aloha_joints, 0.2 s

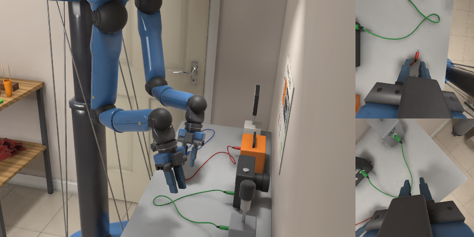R joints 32 -15 126 0 -87 1, 366 -396 124, 33 -21 -92, -54 -84 -1, 26. L joints -46 7 94 18 -85 -49, 352 -162 81, -4 -41 -91, -99 10 0, 26. Torso joints 800. Base. Camera 568 -1406 812, -19 90 -40, 97 22 4
[-0.796, 0.127, 1.641, 0.319, -1.492, -0.856, 0.28, 0.564, -0.270, 2.193, 0.002, -1.518, 0.013, 0.28, 0.800, 0.000, 0.000, 0.000]

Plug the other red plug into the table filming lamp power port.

[-0.809, 0.141, 1.609, 0.355, -1.476, -0.917, 0.28, 0.563, -0.271, 2.195, 0.002, -1.518, 0.014, 0.28, 0.800, 0.000, 0.000, 0.000]
